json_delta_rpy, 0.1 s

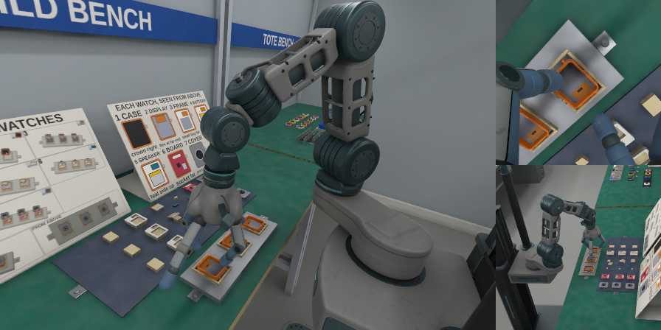R 384 177 857, 1 10 -99, 100 -3 0, 51, tips 0 -35 157, 124 0 138, 0 35 157, -124 0 138. Base. Camera 161 519 1253, 38 -82 -42, -88 -46 9

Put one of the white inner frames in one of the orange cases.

{"arm": {"position": {"x": 18.1, "y": -3.4, "z": 1.0}, "rotation": {"roll": -0.5, "pitch": 0.0, "yaw": 0.1}}}
